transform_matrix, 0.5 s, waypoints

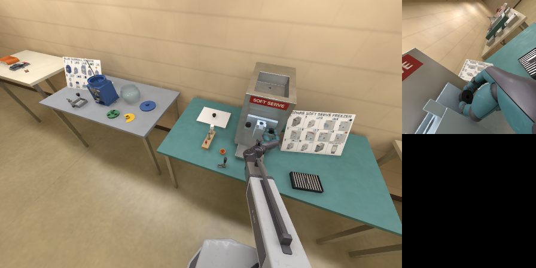R 764 41 270, 99 14 3, 14 -99 -8, 25, tips 17 27 122, 25 66 123, 7 68 123, -8 28 67, -17 31 58. Base. Head 21 48. Camera 26 200 961, 62 24 -75, 36 -93 0
matrix: -0.014 0.138 0.990 0.764 -0.086 -0.987 0.136 0.041 0.996 -0.083 0.025 0.270; gripper: 0.025; thumb: 0.017 0.027 0.122; index: 0.025 0.066 0.123; middle: 0.007 0.068 0.123; ring: -0.008 0.028 0.067; little: -0.017 0.031 0.058
base: 0.000 0.000 0.000
head: 0.370 0.846

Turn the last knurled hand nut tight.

matrix: -0.003 0.139 0.990 0.764 -0.804 -0.589 0.081 0.040 0.595 -0.796 0.113 0.267; gripper: 0.010; thumb: 0.016 0.043 0.116; index: 0.022 0.055 0.120; middle: 0.006 0.058 0.120; ring: -0.008 0.029 0.063; little: -0.017 0.031 0.057
